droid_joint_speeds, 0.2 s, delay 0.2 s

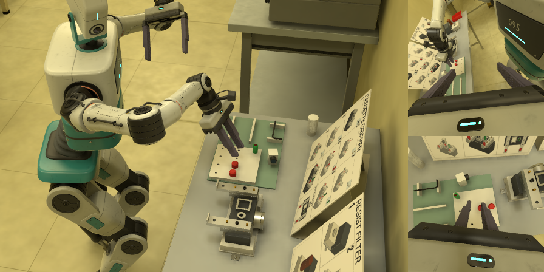R joints 119 44 -116 115 -103 76 103, 518 -229 74, 45 -16 -88, -50 -86 -9, 30. L joints 68 42 -22 128 -65 90 -25, 303 60 261, 1 -78 -63, -92 25 -32, 128. Torso joints 289. Base. Camera 368 -1552 1269, 3 76 -65, 100 -5 -2

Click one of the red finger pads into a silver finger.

[0.06, 0.29, -0.19, 0.27, -0.31, -0.07, -0.18, 0.76, 0.00, 0.00, 0.00, 0.00, 0.00, 0.00, 0.00, 0.00, 0.000, 0.000, 0.000, 0.00]
